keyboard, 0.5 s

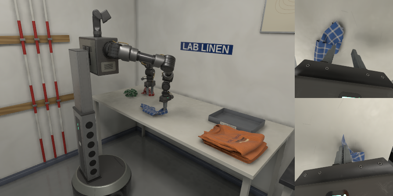R 160 659 1648, 0 100 0, -69 0 -72, 2. L 28 594 1887, 0 100 0, 70 0 72, 50. Base. Camera 736, 0 32 95, 100 -1 0

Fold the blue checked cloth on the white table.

R> a3 w43 q4 x2 L> a2 w3 B 0 0 -3.9
